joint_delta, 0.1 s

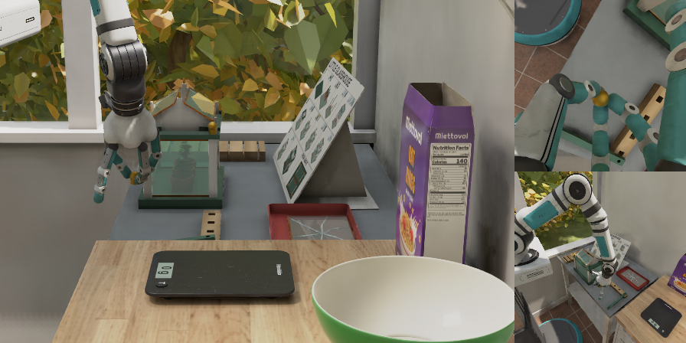R joints 29 49 114 31 32 -44, 447 -133 119, -3 33 -94, 97 -22 -11, 13, tips 0 -13 145, 93 -30 143, 9 12 146, -8 12 146, -91 -30 144. Torso joints 912. Base. Camera 808 -1714 594, -7 96 -28, 100 8 1

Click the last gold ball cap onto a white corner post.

R464427552503516538497t500527480i497501502m484477480r515478482l501500500 B500500500
